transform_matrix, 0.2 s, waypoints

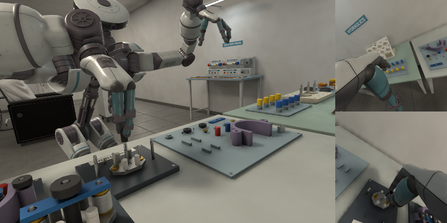R 609 -378 111, 1 0 -100, 92 -40 1, 2, tips 21 42 153, 24 73 155, 9 56 79. L 539 380 347, 0 0 -100, -100 0 0, 119, tips 22 14 152, 30 -130 154, 6 -130 154. Camera 941 -677 241, -55 80 -23, 83 55 -7
right matrix: 0.395 0.918 0.006 0.609 0.918 -0.395 0.001 -0.378 0.004 0.005 -1.000 0.111; gripper: 0.002; thumb: 0.021 0.042 0.153; index: 0.024 0.073 0.155; middle: 0.009 0.056 0.079
left matrix: 0.000 -1.000 0.001 0.539 -1.000 0.000 0.001 0.380 -0.001 -0.001 -1.000 0.347; gripper: 0.119; thumb: 0.022 0.014 0.152; index: 0.030 -0.130 0.154; middle: 0.006 -0.130 0.154

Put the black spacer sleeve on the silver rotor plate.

right matrix: 0.395 0.919 0.006 0.609 0.919 -0.395 0.001 -0.377 0.003 0.005 -1.000 0.107; gripper: 0.000; thumb: 0.022 0.051 0.151; index: 0.025 0.064 0.152
